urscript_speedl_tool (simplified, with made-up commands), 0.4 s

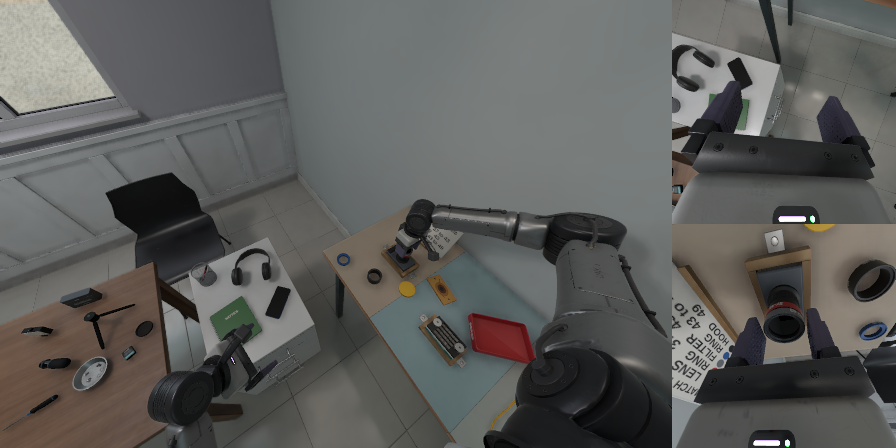R 252 668 441, 0 100 0, -84 0 -54, 52. L -189 607 112, 42 72 55, 65 18 -74, 94. Base. Camera 770, 0 77 64, 100 0 0

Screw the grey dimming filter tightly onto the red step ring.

right: speedl(in_tool([0.001, 0.000, 0.001, 0.01, 0.00, -0.04]), a=5)
right: rq_move(122)
left: speedl(in_tool([0.000, 0.000, 0.000, 0.00, 0.00, 0.00]), a=5)
left: rq_move(0)
set_base([0.000, 0.000, 0.000])
